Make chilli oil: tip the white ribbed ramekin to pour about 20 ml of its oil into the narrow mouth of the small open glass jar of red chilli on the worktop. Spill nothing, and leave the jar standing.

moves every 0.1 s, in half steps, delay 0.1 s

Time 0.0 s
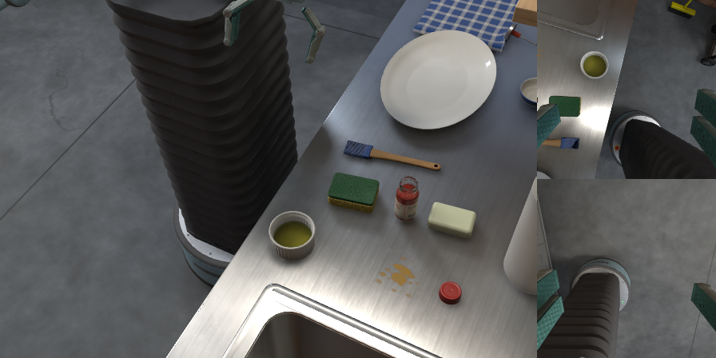C550 R323703477500600500413500549120e351665526 L485660449474592471405481526120e541639497

hold
R500502500 L500502500
R500510500e500510500 L500510500e500510500
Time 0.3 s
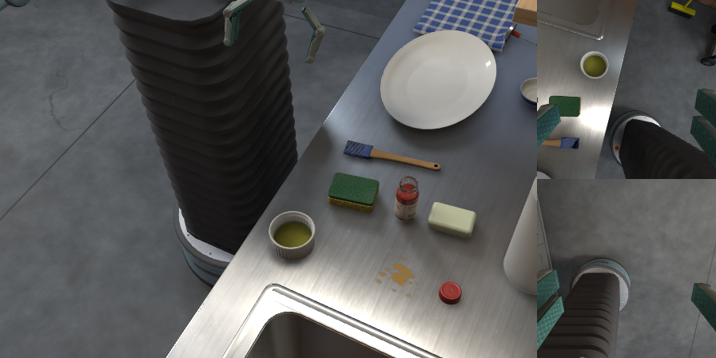C550 R323703477500600500413500549120e351665526 L485660449474592471405481526120e540639497

R500522500e500522500 L500522500e500522502
R500534500e500536500 L500534502e502534502
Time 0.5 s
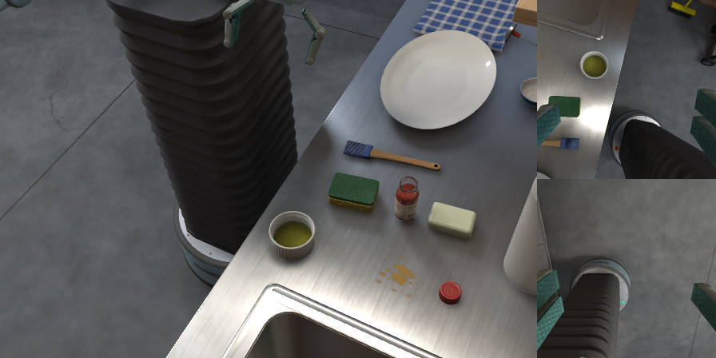C550 R323706477500600500413500549120e351667526 L485662449474592471405481526120e540641497

R500542500e500544500 L502544502e498550496
R500550500e500550500 L502552502e497558494
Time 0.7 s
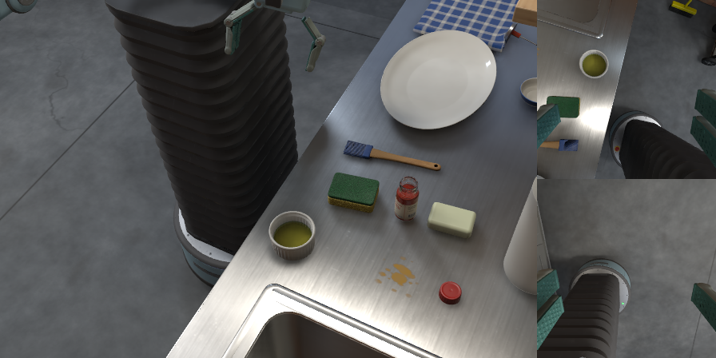C550 R323710477500600500413500549120e351671526 L485666449474592471405481526120e540646497

R500558500e500554502 L502560502e497560494
R500554500e500552500 L502556502e498552498
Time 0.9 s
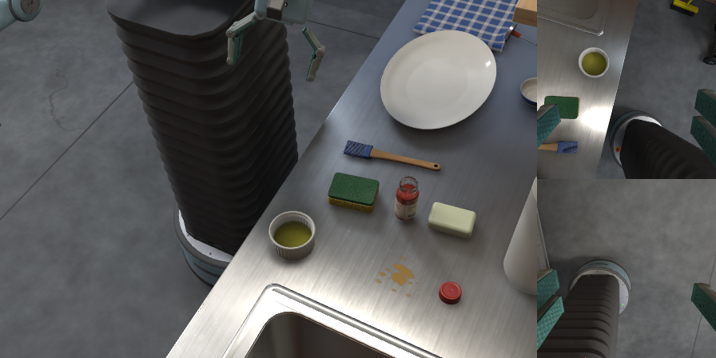C550 R323716476500600500413500549120e351677526 L485672449474592471405482526120e540653496

R500548500e500548500 L502548502e500548500
R500548502e500550500 L502550502e500548500
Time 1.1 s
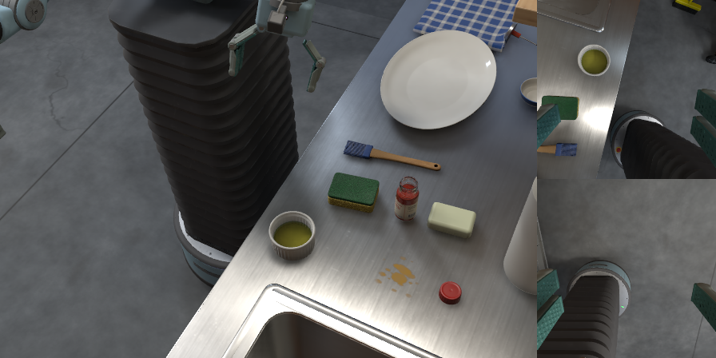C550 R323722476500600500413500549120e351682526 L485678449474592471405482526120e540658496

R500546502e500548500 L502548502e500548500
R500544502e500546500 L502546502e500546500
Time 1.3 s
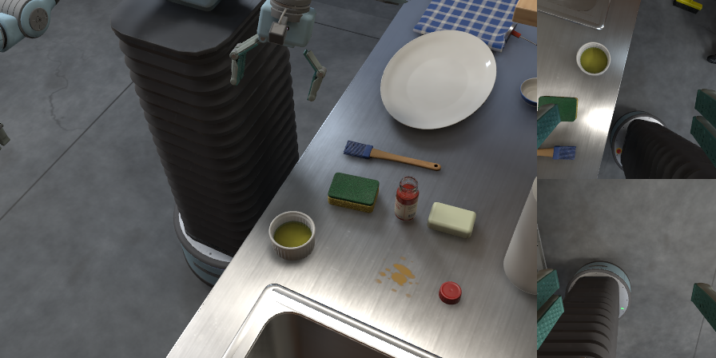C550 R323727477500600500413500549120e351687527 L485683449474592471405482526120e540663496

R500544500e500546500 L502546502e500546500
R500548500e500548500 L502550502e500548500
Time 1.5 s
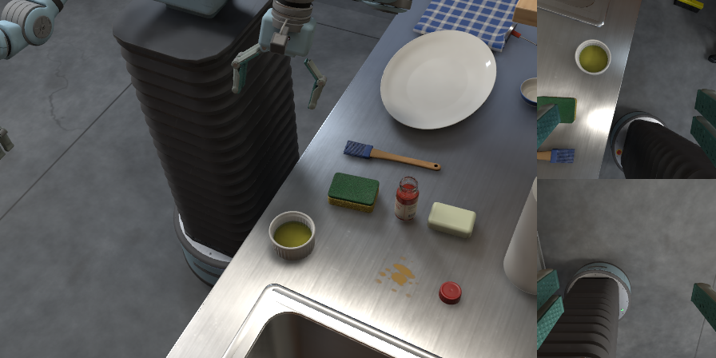C550 R323731477500600500413500549120e351692526 L485687449474592471405482526120e540668496

R500548500e500548500 L502548502e500548500
R500548500e500548500 L502548502e500548500
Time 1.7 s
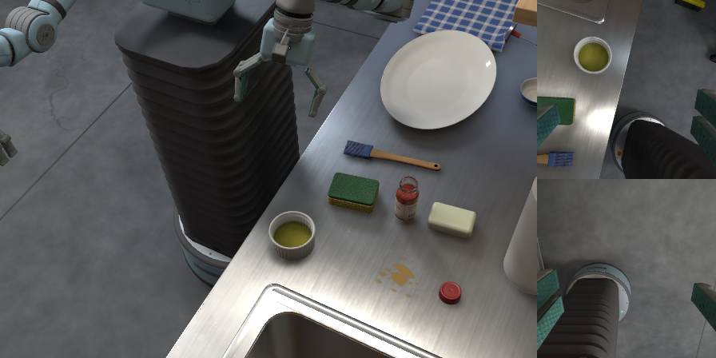C550 R323736477500600500413500549120e351697526 L485692449474592471405482526120e540673496

R500548500e500548500 L502550502e500548500
R500546500e500548500 L502548502e500546500
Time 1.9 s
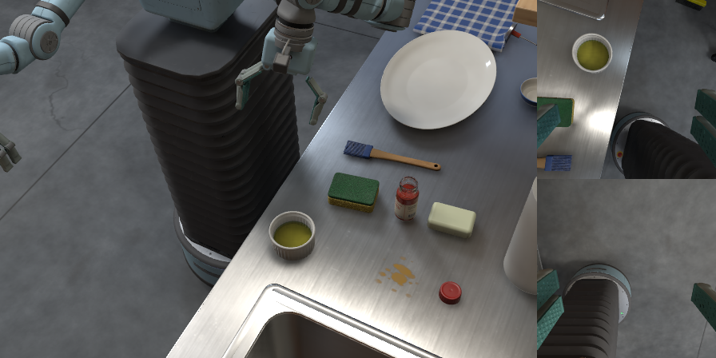C550 R323741476500600500413500549120e351702526 L485697449474592471405482526120e540678496

R500548500e500548500 L502548502e500548500
R500546500e500548500 L502548502e500548500
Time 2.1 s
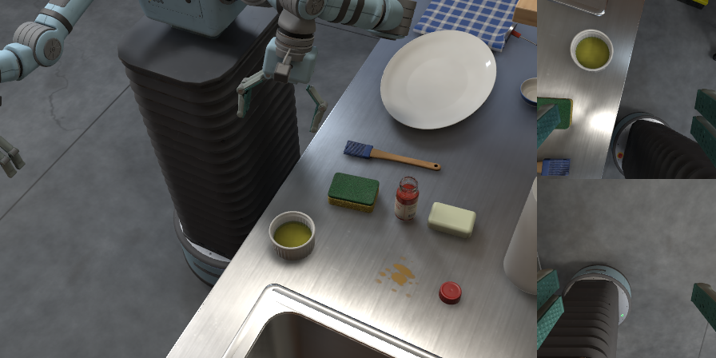C550 R323746476500600500413500549120e351707526 L485702449474592471405482526120e540683496

R500540502e500544500 L500542500e502542502
R500532502e500538500 L500534500e505528510
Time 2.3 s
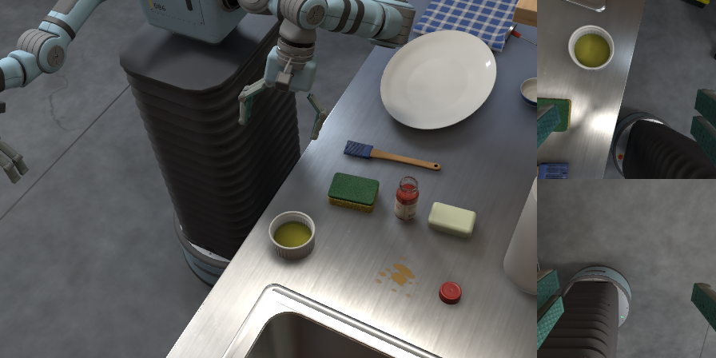C550 R323751477500600500413500549120e351712526 L485707449474592471405481526120e540687496

R500520500e500524500 L502520502e503514508
L500508502
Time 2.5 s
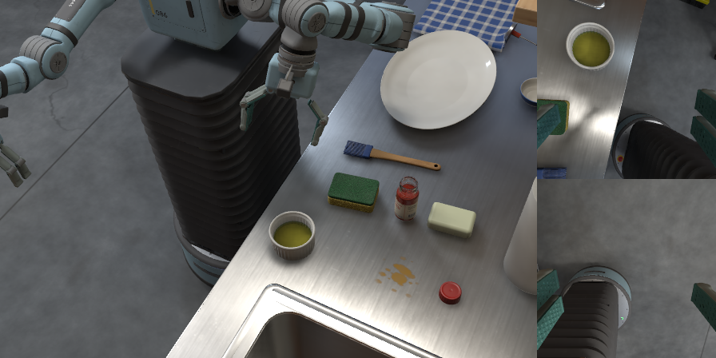C550 R323753477500600500413500549120e351715526 L485710450474592471405481526120e541689497

hold
hold
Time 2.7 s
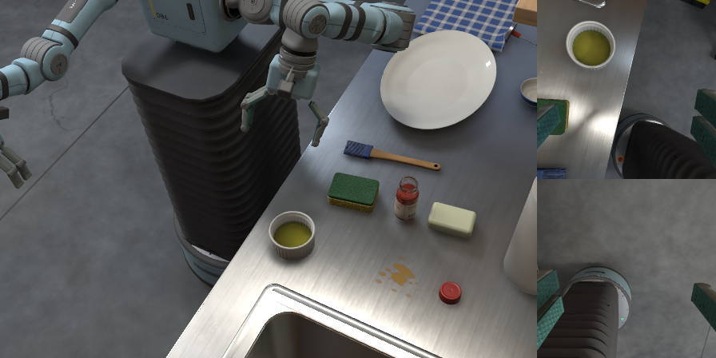C550 R323753476500600500413500549120e351715526 L485709450474592470405481526120e541689498

hold
hold
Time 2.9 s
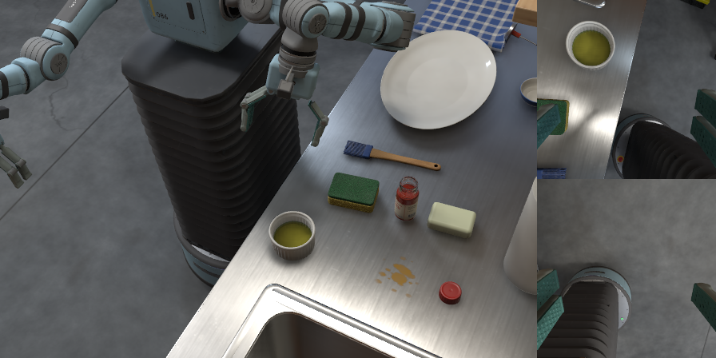C550 R323753476500600500413500549120e351715526 L485709450474592471405481526120e541689498

hold
L504504494498494498500
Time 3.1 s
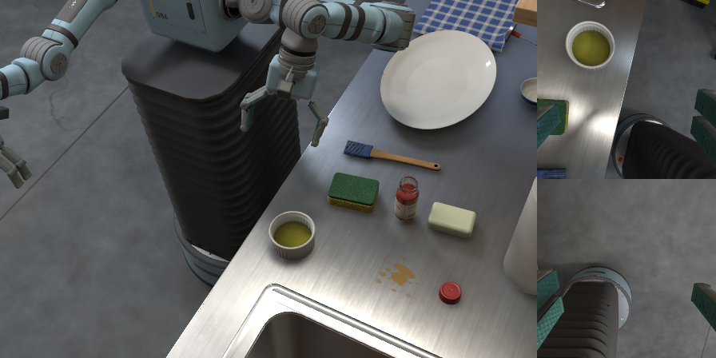C550 R323753476500600500413500549120e351715526 L485710450474592471405481526120e541689498

L513514483497480494500
L527526466493462487500e503474510
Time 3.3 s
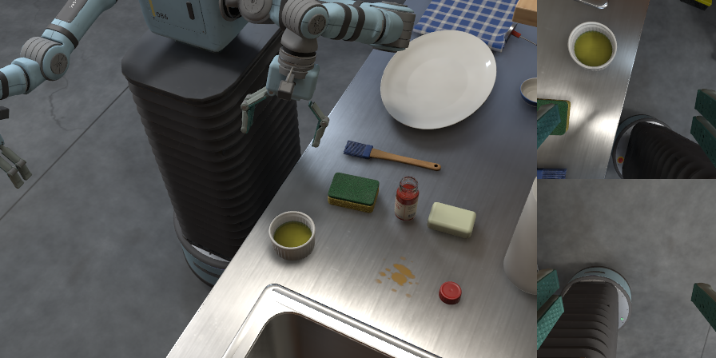C550 R323753477500600500413500549120e351715526 L486711448477592468404483521120e541689497

L538534453486450481500e502452518
L543536445476444478500e497438514
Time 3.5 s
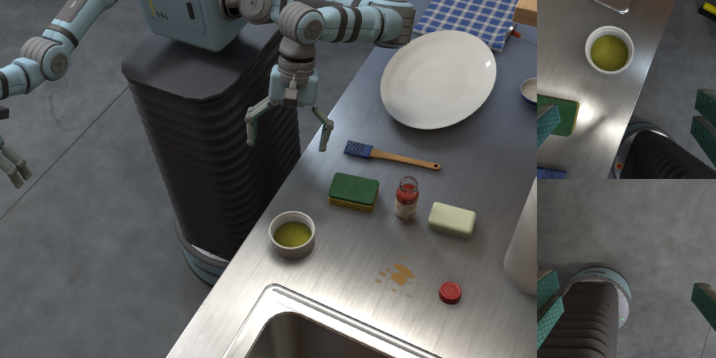C550 R323753476500600500413500549120e351714526 L490714443489592462401490505120e541684499

L539534441466446475500e485430507
L523532442460458479500
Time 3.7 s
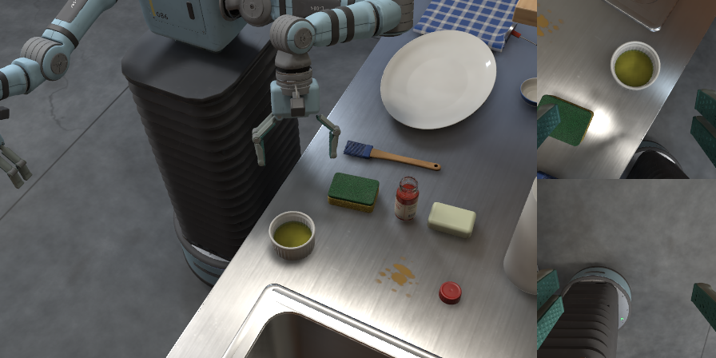C550 R323753477500600500413500549120e351715526 L495718437505588452401498485120e540677500

L498530448459476483500
L473536460465494489500
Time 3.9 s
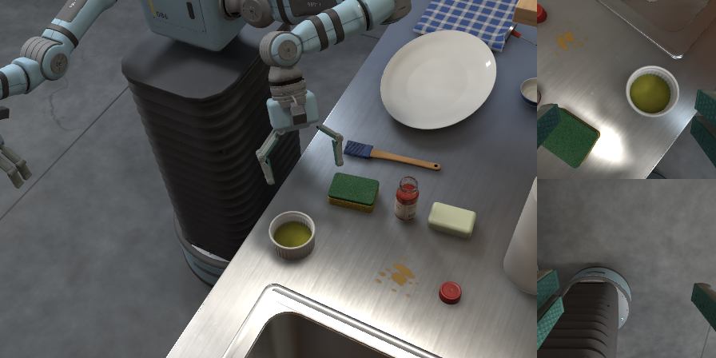C550 R323753476500600500413500549120e351715526 L495722432517579441403502475120e536669498

L456538478474506496500
L452540492484512501500
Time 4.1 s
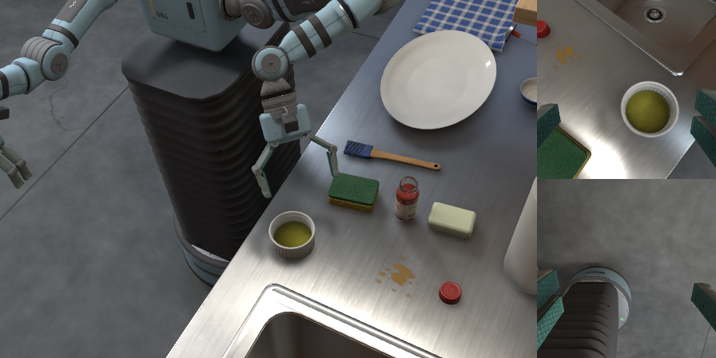C550 R323753476500600500413500549120e351715526 L491726429518573434403502476120e530663495

L460534501492512503500
L476520502
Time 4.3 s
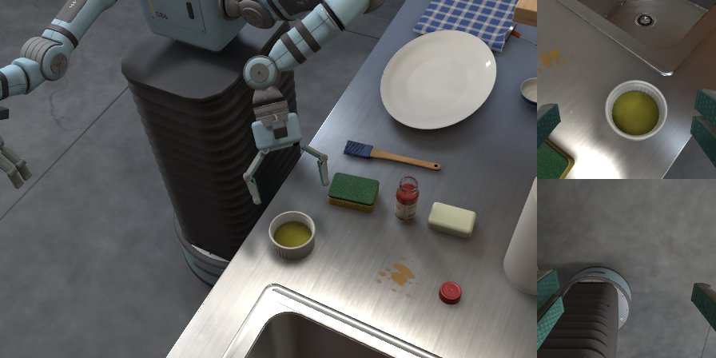C550 R323753476500600500413500549120e351715526 L487729429516571431402501479120e526660493

L490508501500506502500
hold
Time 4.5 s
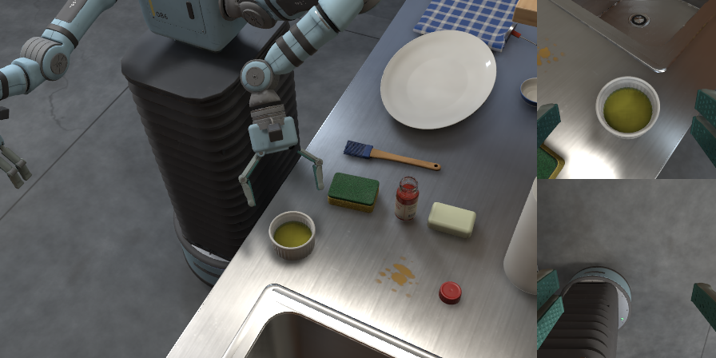C550 R323753476500600500413500549120e351715526 L486730429514570430402501481120e525660492

hold
L500518494
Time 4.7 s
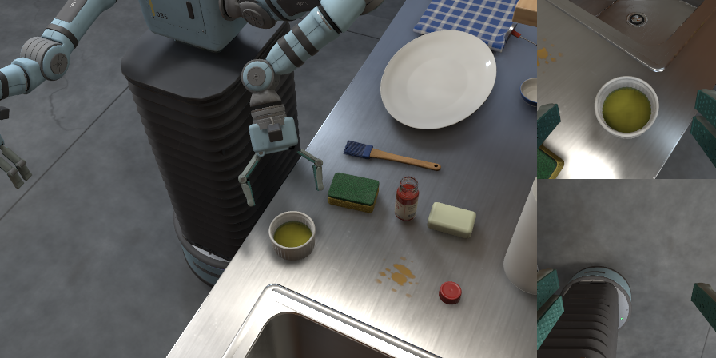C550 R323753476500600500413500549120e351715526 L486730429513571430402500482120e526661492

L503536484
L506556476
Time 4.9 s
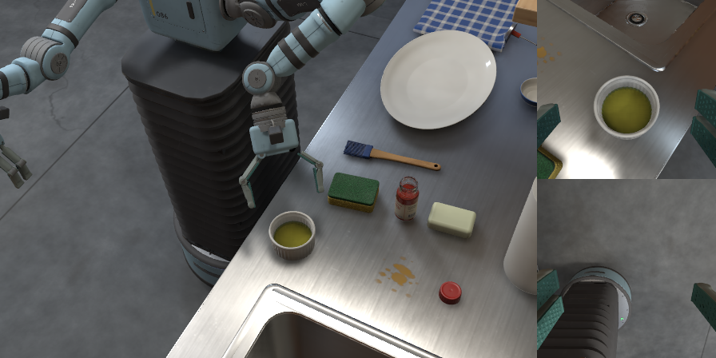C550 R323753477500600500413500549120e351715526 L486734428513571431402500482120e525662490

L506564470
L506566470
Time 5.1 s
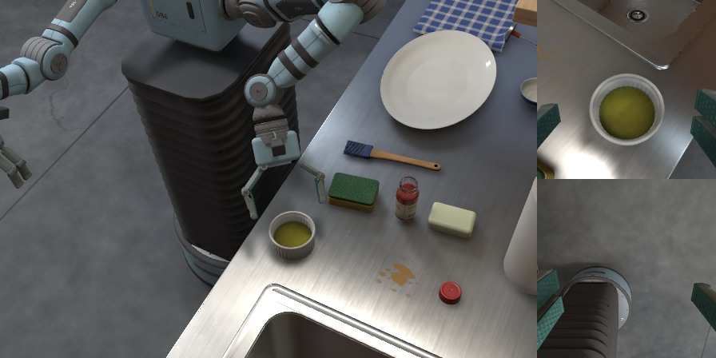C550 R323753476500600500413500549120e351715526 L487740425513571431402500481120e522663487

L504558474
L501544482
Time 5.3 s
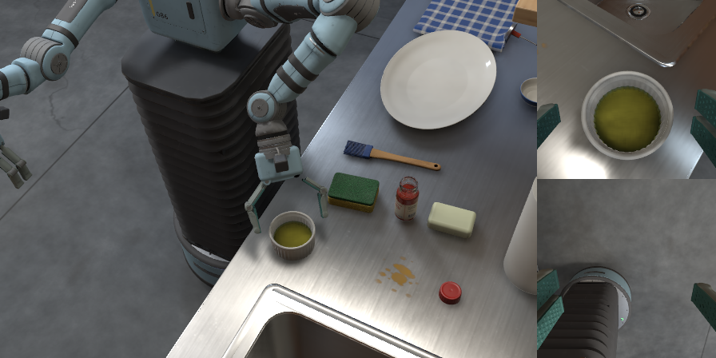C550 R323753476500600500413500549120e351715526 L488747422514571431402501481120e518664483

R500500502 L501530488
L500514494
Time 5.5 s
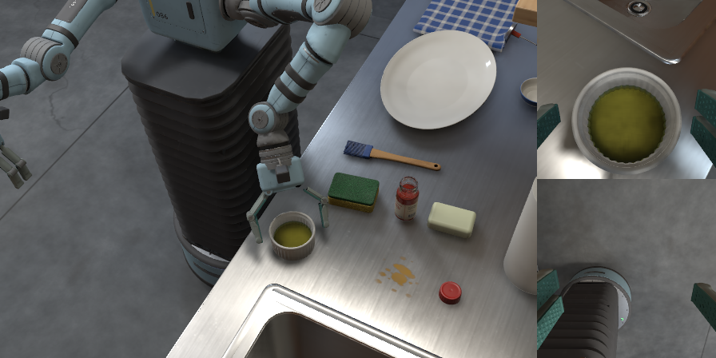C550 R323753476500600500413500549120e351715526 L488750420514571431402501481120e516665481

hold
hold
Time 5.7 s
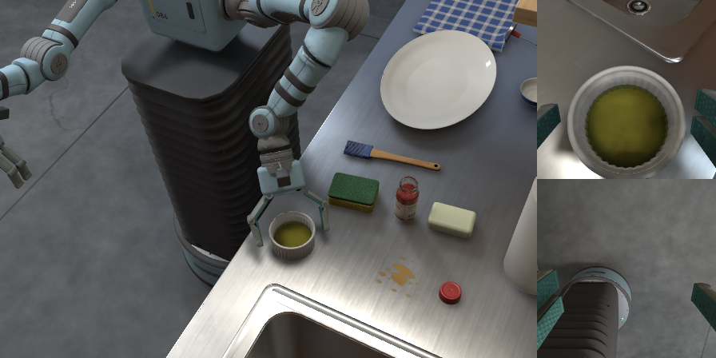C550 R323753477500600500413500549120e351715526 L488751420513571431402500482120e515665480

L500500502500500502460
L500500500500500500460
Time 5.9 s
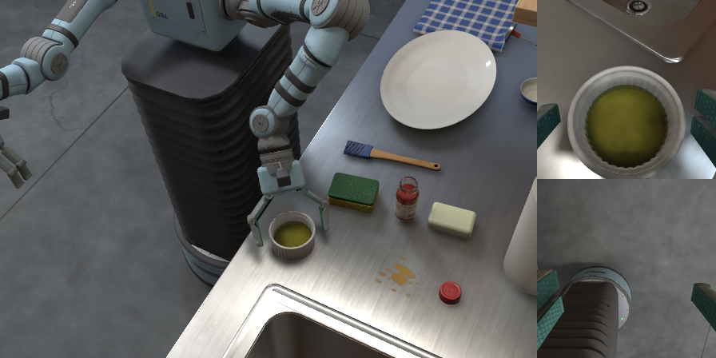C550 R323753477500600500413500549120e351715526 L488751420513571431402500482118e516666480

L500500500500500500460
L500500500500500500469
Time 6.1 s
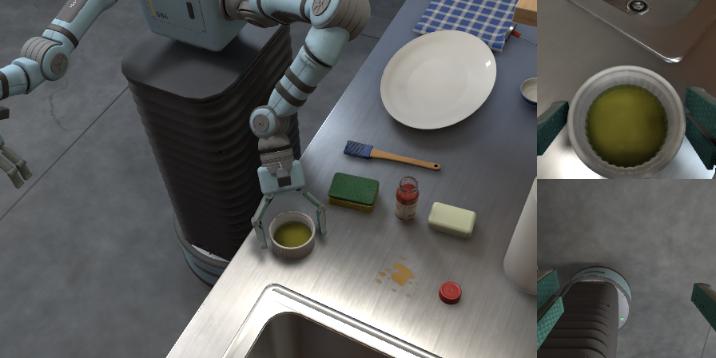C550 R323753477500600500413500549120e351715526 L488751420513571431402500482087e515665480

hold
hold
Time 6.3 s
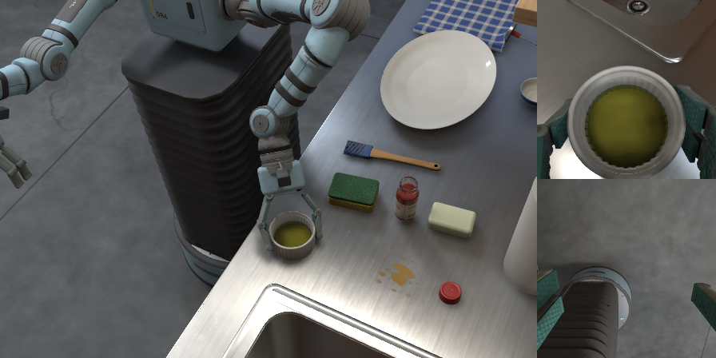C550 R323753477500600500413500549120e351715526 L488751420513571431402500482087e516666480

hold
hold
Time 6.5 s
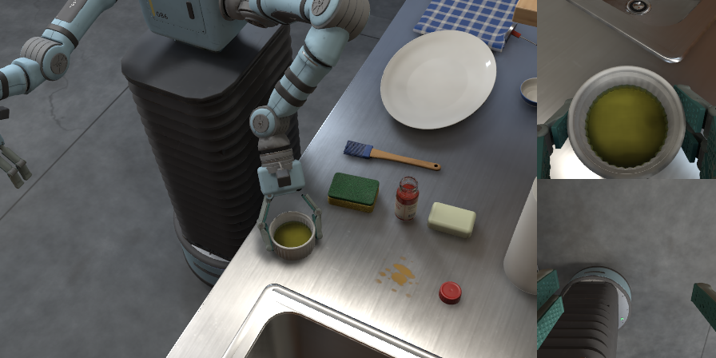C550 R323753477500600500413500549120e351715526 L488751420513571431402500482087e515666480

L500486500
L502470500500498500500
